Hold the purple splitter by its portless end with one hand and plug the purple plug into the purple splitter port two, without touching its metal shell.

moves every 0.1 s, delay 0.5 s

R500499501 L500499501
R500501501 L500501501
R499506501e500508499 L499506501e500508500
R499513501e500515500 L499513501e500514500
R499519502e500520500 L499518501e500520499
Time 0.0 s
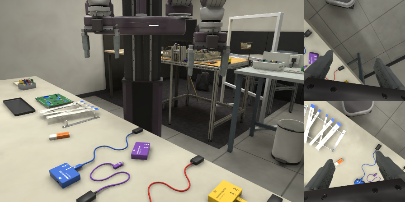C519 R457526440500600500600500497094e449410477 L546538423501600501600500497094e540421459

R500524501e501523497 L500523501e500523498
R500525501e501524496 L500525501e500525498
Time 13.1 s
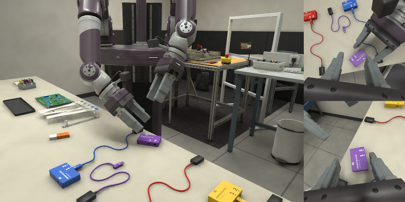C519 R495573404574564480474500403067e447480456 L504554405459583462448513585049e530448466

hold
hold
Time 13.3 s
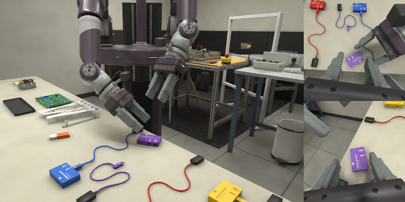C519 R495573404574564480474500403067e447480456 L504553405458581459433503574049e530448466

hold
L499499502
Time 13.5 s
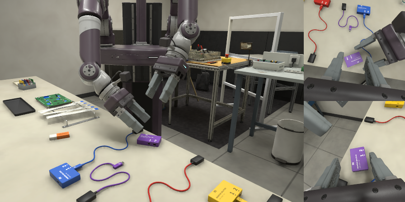C519 R495573404574564480474500403067e447480456 L504553405458580458429499571049e530447466

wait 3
R501502500
R502506498500500500497
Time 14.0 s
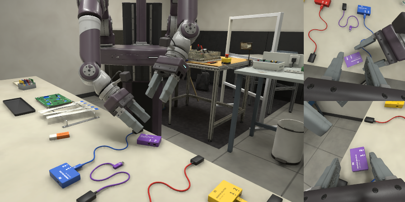C519 R495573404574564480474500403067e447480456 L504553405458580458430500571049e530447466

R503512496
R503516495499500500494
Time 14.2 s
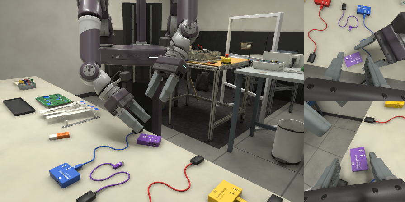C519 R495573404574564480474500403067e447480456 L504553405458580458430500571049e530447466

R502515496
R501513498
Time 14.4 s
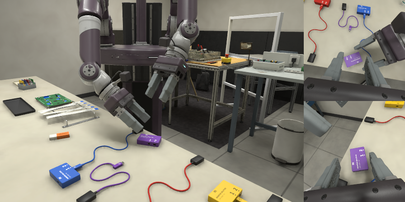C519 R496573404574564480474500403067e447481456 L504553405458580458430500571049e530447466

R500509500
R500504501
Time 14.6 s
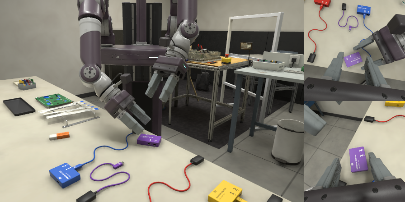C519 R496576403574564481474501403064e448483455 L504553405458580458430500571049e530447466

hold
hold
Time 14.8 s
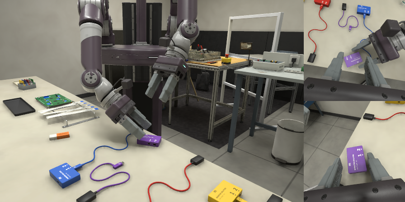C519 R497580402574564481475500403058e448487454 L504553405458581458430500571049e530447466

hold
R500500501500500500460
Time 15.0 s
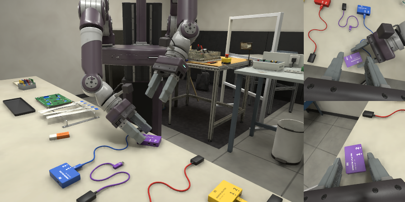C519 R497582401574564480475500403058e448490454 L504553405458581458430500571049e530447466

R500500501500500500460
R499499501500500500460
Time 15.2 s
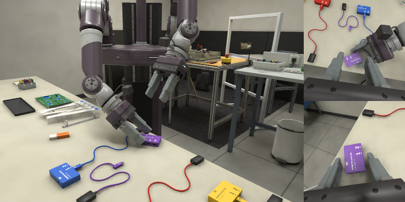C519 R497582401574564480474500403058e448490454 L504553405458580458430500571049e530447466

R499499501500500500490
R500499501500500501490
R500500501500500501490
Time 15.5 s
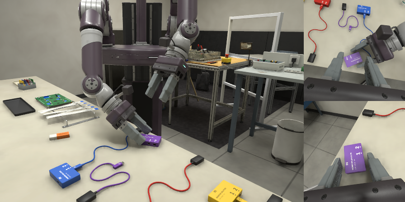C519 R497583401574564480474500403049e448490454 L504553405458580458430500571049e530447466

hold
hold
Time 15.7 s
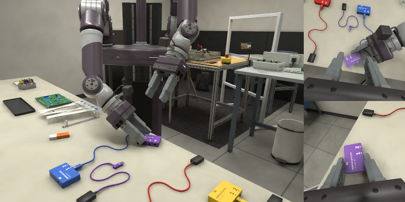C519 R497583401574564480474500403043e448490454 L504553405458580458430500571049e530447466

hold
hold
L496504495
